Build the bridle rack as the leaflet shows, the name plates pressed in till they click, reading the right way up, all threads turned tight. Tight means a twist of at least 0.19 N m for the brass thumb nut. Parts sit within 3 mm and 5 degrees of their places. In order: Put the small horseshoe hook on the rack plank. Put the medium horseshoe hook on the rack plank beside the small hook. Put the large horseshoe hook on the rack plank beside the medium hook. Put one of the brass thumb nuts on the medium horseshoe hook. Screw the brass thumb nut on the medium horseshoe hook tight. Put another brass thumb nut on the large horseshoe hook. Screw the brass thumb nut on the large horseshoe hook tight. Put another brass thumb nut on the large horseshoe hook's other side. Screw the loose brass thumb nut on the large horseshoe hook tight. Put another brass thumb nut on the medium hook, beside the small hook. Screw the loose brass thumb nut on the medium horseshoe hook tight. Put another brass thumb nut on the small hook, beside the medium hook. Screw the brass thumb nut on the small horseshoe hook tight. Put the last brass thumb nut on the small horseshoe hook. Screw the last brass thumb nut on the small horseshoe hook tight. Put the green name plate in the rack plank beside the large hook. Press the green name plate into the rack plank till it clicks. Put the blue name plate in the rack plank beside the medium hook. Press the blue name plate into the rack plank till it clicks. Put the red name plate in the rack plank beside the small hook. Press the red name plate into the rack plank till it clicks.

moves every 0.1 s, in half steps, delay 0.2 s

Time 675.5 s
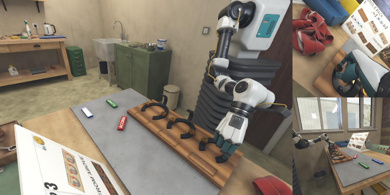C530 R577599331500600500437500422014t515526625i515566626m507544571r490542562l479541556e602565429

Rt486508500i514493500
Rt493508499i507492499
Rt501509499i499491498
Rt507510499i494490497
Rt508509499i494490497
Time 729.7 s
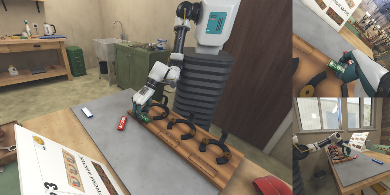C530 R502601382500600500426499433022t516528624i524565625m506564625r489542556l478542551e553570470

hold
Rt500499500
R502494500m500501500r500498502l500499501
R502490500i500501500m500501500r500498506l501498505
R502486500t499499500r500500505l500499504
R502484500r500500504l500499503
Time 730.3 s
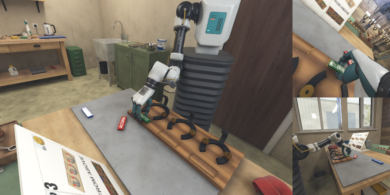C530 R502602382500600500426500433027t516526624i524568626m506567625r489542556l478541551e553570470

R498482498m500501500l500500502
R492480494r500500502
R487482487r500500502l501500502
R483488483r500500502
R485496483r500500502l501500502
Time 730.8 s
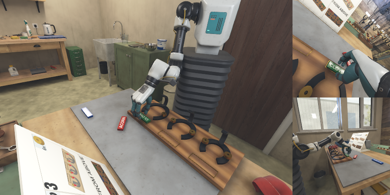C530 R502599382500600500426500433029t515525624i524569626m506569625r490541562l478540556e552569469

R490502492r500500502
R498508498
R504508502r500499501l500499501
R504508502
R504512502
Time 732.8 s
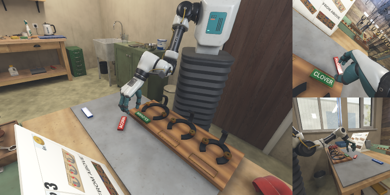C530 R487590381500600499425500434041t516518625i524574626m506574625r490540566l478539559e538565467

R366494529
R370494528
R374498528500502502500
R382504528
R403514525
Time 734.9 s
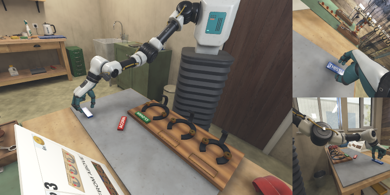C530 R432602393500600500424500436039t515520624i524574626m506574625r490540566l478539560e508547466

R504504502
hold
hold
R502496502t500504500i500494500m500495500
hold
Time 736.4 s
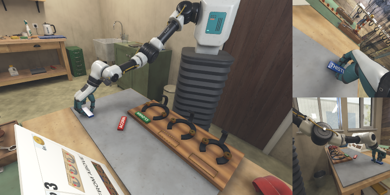C530 R432607394499600500424499436023t515524625i524562626m506563625r490540566l478539559e509547464

R506462502500502500500t502518495i499489497m499492497r500500497
R522434505500508500500l501500498
R544418510500514500500r500500497l500500498
R565408513500520500500
R579408514500526500500m500492497r500501497l500500498
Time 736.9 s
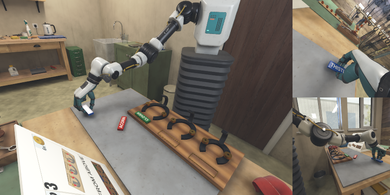C530 R433601394500600500422500437021t515527624i525562626m506563625r490540562l479540556e508548467

R580416512500526498500
R572430512500524498500r500501498l500501498
R552448509500516498500
R536466506500510500500
R520480503r500501499l500501498
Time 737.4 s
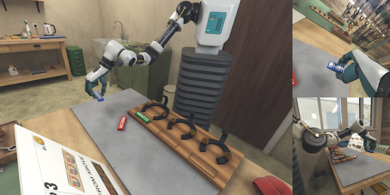C530 R449582397500600499412499452021t515527624i525562626m506563625r490541558l478540553e511554476

hold
R502494500502502498500
R502496500r500501499
hold
hold
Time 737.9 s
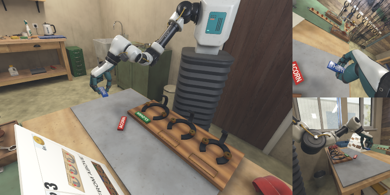C530 R453578397500600500410500456021t515527624i525562626m506563625r490542557l478541551e513555476

B500502503
B500508513
B500517530
B499527547
R510494496500500502500 B499535561
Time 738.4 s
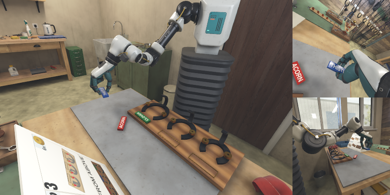C530 R455578395501600500410501456021t515527624i525562626m506563625r490542556l478542551e514555473

B498540568
B498541570
B498538565
B499532555
B499523541
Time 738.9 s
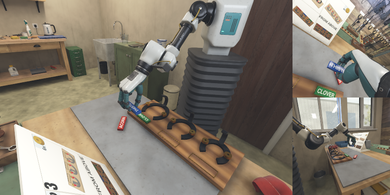C530 R491578366500600500420500440021t515527624i525562626m506563625r490542556l478542551e537556452

B500513524
hold
hold
hold
hold
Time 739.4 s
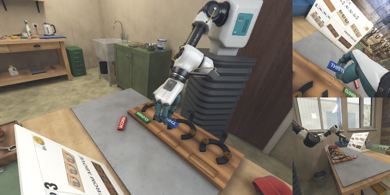C530 R523578348500600500430500429021t515527624i525562626m506563625r490542556l478542551e551555442

hold
hold
hold
hold
hold
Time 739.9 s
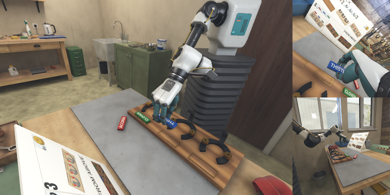C530 R522578348500600500430500429021t515527624i525562626m506563625r490542556l478542551e552555441

hold
hold
R514516507500504500500t503518495
R525538513500506500500
R535566518500510500500
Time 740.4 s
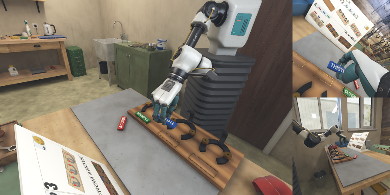C530 R522578348500600500430500429021t515527624i525562626m506563625r490542556l478542551e552555442

R533574518500510500500
R527568513500508500500
R516552509
R508534504
R504524502
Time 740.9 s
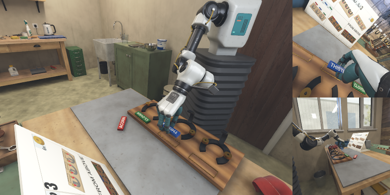C530 R528592351500600500425500434021t516526624i525562626m506563625r490542556l478542551e559561445

R502510502
R502502502
R502498502
hold
hold
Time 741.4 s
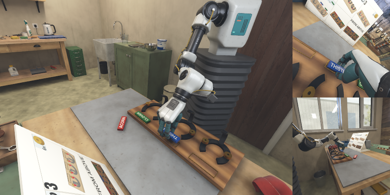C530 R529598351500600500425500434021t516526624i525562626m506563625r490542556l478542551e560562447

hold
R502498498500504500500
R502502496500506500500
R502506496500506500500
R502508500
R502508502
R502506502
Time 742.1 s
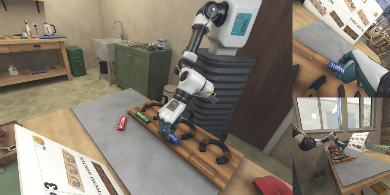C530 R529599350500600500423500436021t516526624i525562626m506563625r490542556l478542551e562562445

R502506502
R502504502
R502502502
hold
hold
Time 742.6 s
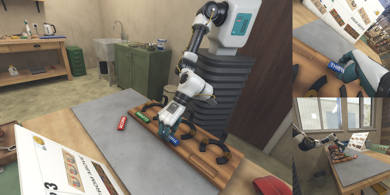C530 R529601350500600500423500436021t516526624i525562626m506563625r490542556l478542551e562563445

R502498502t501509498i499494498m500496499
R502496502t500499500i500499500m500499500
R502494502t500498500i500502500m500502500
R502490502t500496500i500504500m500504500
R502486502i500504500m500504500
R500482500m500503500
R496480496t500502500i499505500m500502500r500500503l500499504
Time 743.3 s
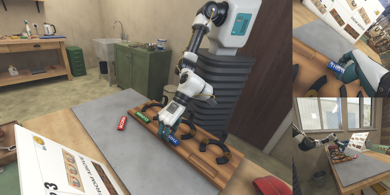C530 R529601350500600500423500436026t515524625i525564626m506565625r490542556l478542551e562563446

R490480492i499503500r500499504l500499503
R485484487i499502499m500501500r500498507l501498506
R483490485r500499504l500500503
R489498489r500500503l500500503
R496504496r500500502l500500502
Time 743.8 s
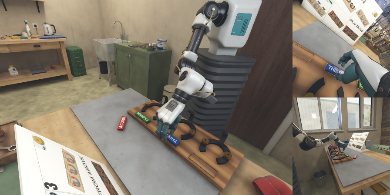C530 R527598349500600500423500436030t515524625i524569626m506568625r490541560l478540554e561561444

R502508502r500499503
R502508502r500500502
R502510504r500500502l501500501
R502514504
R504518504t500501500
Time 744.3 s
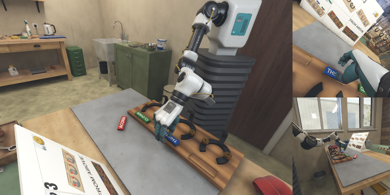C530 R526599347500600500423500436030t515524624i524569625m506569625r490540565l478540558e561560442

R504524504l500499501
R504528504
R502532504
hold
R502530506
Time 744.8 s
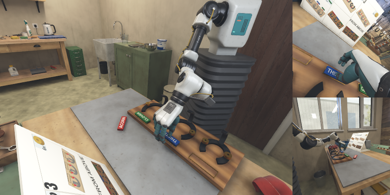C530 R526599347501600499423500436029t515525624i524569625m506569625r490541566l479539559e561560442

Rt501500501
hold
hold
R502496504500500502500t501494501i500505500m500505500
R498464506500502502500t501493501
R471442517498516502500t500490501
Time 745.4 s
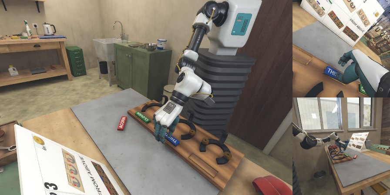C530 R526599347501600500423501436029t515525624i524569625m506569625r490541566l479539560e561560441

R442434535498532502500t500497500m500502500
R413454558500546502500
R396474569500554502500t500502499
R384488572502558502500
R382494570502560500500
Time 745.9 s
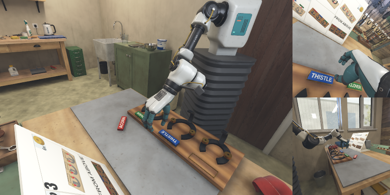C530 R516590352501600499413500450041t515518625i524574625m506574625r490541566l479539560e553558444

R389496567500558500500
R397502565500554502500
R415512554502544502500
R438522541502532502500
R467526522502518500500
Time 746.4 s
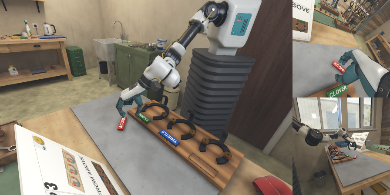C530 R487590370500600499400500499039t515520624i524574625m506574625r490541566l479539560e539550448

R487524511500508500500
R500514502
R502508502
R502500500500500502500
hold
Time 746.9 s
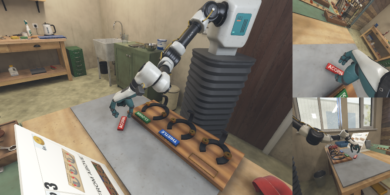C530 R480595374500600500401500510039t515520624i524574625m506574625r490541566l479539560e538549447

hold
hold
R500510506500498500500
R495524512500496500500
R495540514
R495542512500496500500
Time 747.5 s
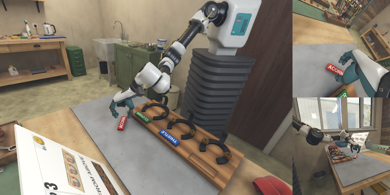C530 R480596374500600500401500510040t515520624i524574625m506574625r490541566l479539560e539549447

R500538508
R502526504
R502514502
R502506500
hold
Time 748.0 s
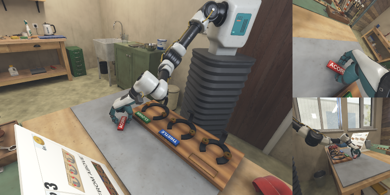C530 R479606376500600500400500508040t515520624i524574625m506574625r490541566l479539560e540551448

hold
Rt500504500i500496500m500495500
hold
Ri500496500m500495500
Rt500503500i500496500m500495500
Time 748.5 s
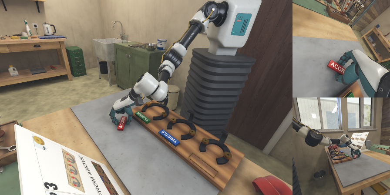C530 R479607376500600500400500508036t515521624i524572625m506572625r490541566l479539560e541551447

Rt500503500i500496500m500495500
Rt500503500i500496500m500495500
Rt500504500i500496500m500495500
Ri500496500m500495500
Rt500499500i500496500m500499500
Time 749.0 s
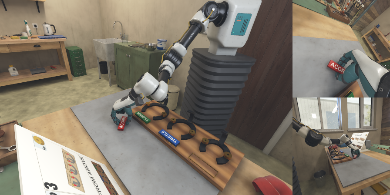C530 R479607376500600500400500508026t515524624i524566625m506565625r490541566l479539560e541551447

Ri500495500
Rt500504499i500499500m500498499
Rt500512498i499498499m500495498r500500498l500501498
Rt501519496i499495498m500492497r500500497l501500497
Rt501519496i499493498m499491497l501501497
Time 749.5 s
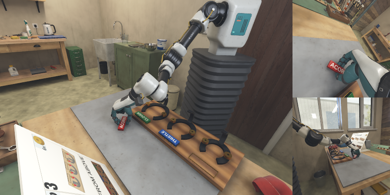C530 R479607376500600500400500508023t515524624i524563626m506563625r490541566l479539560e541551447

R502494502i499492497r500500497l501501497
R502474502t501517495m499490496r500500497
R508454496500498498500l500500498
R542444470500488500500i499492498r500500497l500500498
R583452444500476500500
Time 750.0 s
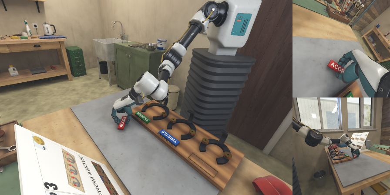C530 R479605376500600500400500508021t515527624i524563625m506562625r490541562l479540555e541551447

R614466421500466500500r500500497l500501498
R622474414500464500500
R620482414500464500500
R620484414498464500500r499501498l500501498
R620484414498462500500
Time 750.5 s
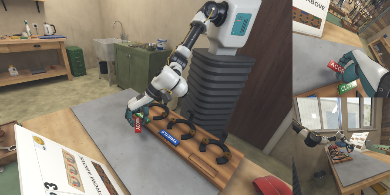C530 R500596361500600500401500486021t515527624i524563625m506562625r491540558l479541552e548554443

R620482416500464500500
R622482416500464498500r500502499
R620482418500464498500
R618486418498464500500
R614490421498466500500
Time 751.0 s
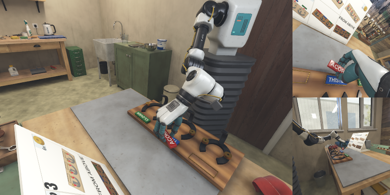C530 R528593340501600501409501457021t515527624i524563625m506562625r490542556l478542551e567555430

R597496433498470500500
R577504448498476500500
R552514466498484500500
R535522480500490500500
R516520493
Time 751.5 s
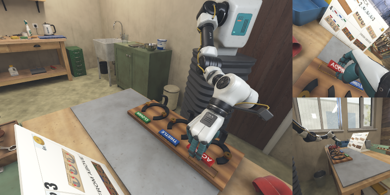C530 R551593324500600500423500437021t515527624i524563625m506562625r490543556l478542551e582549420

R508516498
R502506502
R502502502498500500500
hold
hold
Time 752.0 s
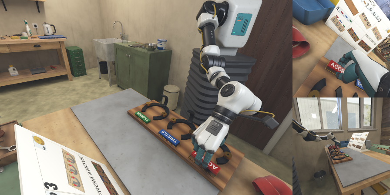C530 R554598322500600500425501434021t515527624i524563625m506562625r490543556l478542551e585547418

hold
R500500506500498500500
R500502508500494500500
R500508508
R500508504
R502510504
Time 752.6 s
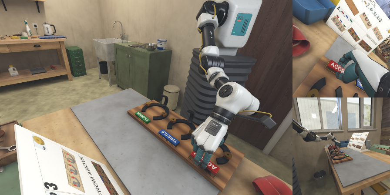C530 R554598322500600500426500433021t515527624i524563625m506562625r490543556l478542551e585548419

R502506502
R502506502
R502506502
hold
hold
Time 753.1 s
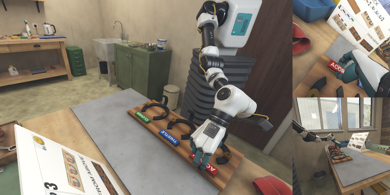C530 R554601322500600500426500432021t515527624i524563625m506562625r490543556l478542551e585549419

R504502504500494500500
R504500504500490500500
R502500504500488498500
R502500502500490498500
hold
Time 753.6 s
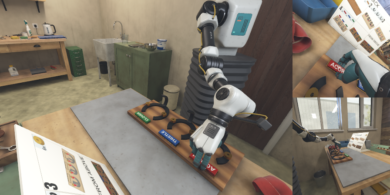C530 R554601322500600500429500430021t516526624i524563625m506562625r490543556l478542551e584549420

Rm500492497
R504500504500506500500
R504500504500512500500
hold
hold
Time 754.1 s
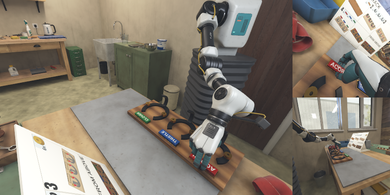C530 R553601322500600499430500429021t516526624i524563625m506561625r490543556l478542551e584549420

hold
R504500504500508500500
R504500502500514500500
R504500502502514500500
R502500504502510498500
R502500504
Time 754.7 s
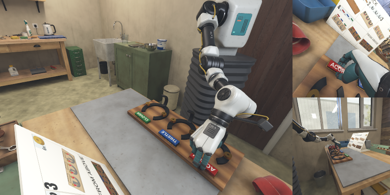C530 R554601322500600499425499434021t515526624i524562625m506562625r490543556l478542551e585548419

hold
R502502504500494500500
R502502504500490500500
R502500504500490500500
hold
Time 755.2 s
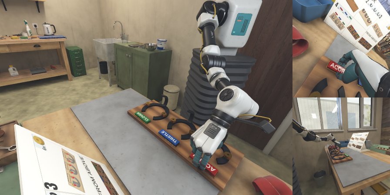C530 R554601322500600500423500436021t514526624i524562625m506562625r490543556l478542551e585547418

hold
hold
Rt501509498i499496499m500496499
Rt499500500i500499500m500499500
R502496504t500498500i500502500m500502500
R502492504t500497500i500504500m500504500
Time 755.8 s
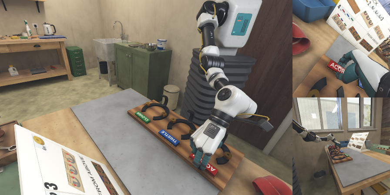C530 R554601322500600500426500433021t515526624i523562625m506562625r490543556l478542551e585548419

R502486504
R502480502
R498478498t500501500i500503500m500503500r500499502l500499501
R492480492t500502500r500498506l500498505
R485484485r500499505l500498504
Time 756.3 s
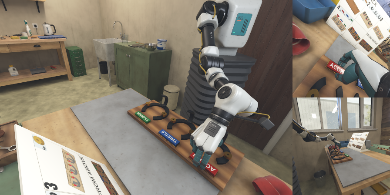C530 R554600322500600500426500433028t515522624i523566625m506566625r490543556l478542551e585549419

R483492483r500499503l501499506
R489498489m500501501r500498503
R496504498r500498504l501500504
R502508504r500499503l500500502
R502508504r500500502
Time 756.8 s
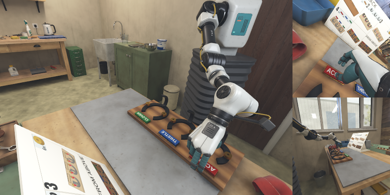C530 R550598319501600500426500433029t515524624i523569625m506569625r490540562l479540558e583544415

R504510504r500501501
R504514504r500501501
R504518504
R504524506
R502528506
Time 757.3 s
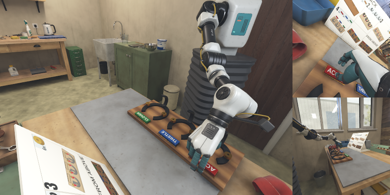C530 R551599319501600499426500433029t514525624i523569625m506569626r490540565l478539559e583543415

R502532508t502500501
hold
Rt503500501
Rt503500501
hold
